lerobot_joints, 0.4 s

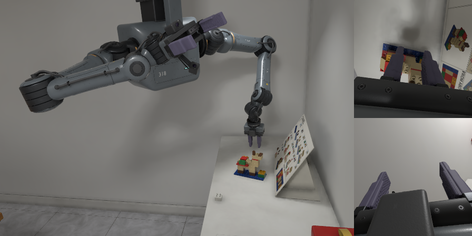R joints 69 68 -64 132 19 -60 85, 583 -264 807, 97 -3 23, 6 -93 -36, 94. L joints 39 80 -102 119 -43 -39 53, 156 417 155, -7 15 -99, 91 42 0, 34. Torso joints 611. Base. Camera 1076 -701 848, -78 53 -34, 59 80 -10
{"right_j1.pos": 69.4, "right_j2.pos": 67.9, "right_j3.pos": -63.9, "right_j4.pos": 131.5, "right_j5.pos": 19.3, "right_j6.pos": -60.1, "right_j7.pos": 85.1, "right_grip.pos": 100, "left_j1.pos": 39.5, "left_j2.pos": 79.7, "left_j3.pos": -102.1, "left_j4.pos": 119.0, "left_j5.pos": -42.5, "left_j6.pos": -39.1, "left_j7.pos": 52.7, "left_grip.pos": 37, "t1.pos": 611.5, "forward.pos": 0.0, "left.pos": 0.0, "turn_left.pos": 0.0}

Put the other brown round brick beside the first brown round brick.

{"right_j1.pos": 69.4, "right_j2.pos": 67.8, "right_j3.pos": -64.0, "right_j4.pos": 131.5, "right_j5.pos": 19.5, "right_j6.pos": -60.2, "right_j7.pos": 85.0, "right_grip.pos": 100, "left_j1.pos": 31.9, "left_j2.pos": 86.9, "left_j3.pos": -105.9, "left_j4.pos": 109.1, "left_j5.pos": -21.4, "left_j6.pos": -26.0, "left_j7.pos": 38.6, "left_grip.pos": 37, "t1.pos": 611.5, "forward.pos": 0.0, "left.pos": -0.3, "turn_left.pos": 0.0}
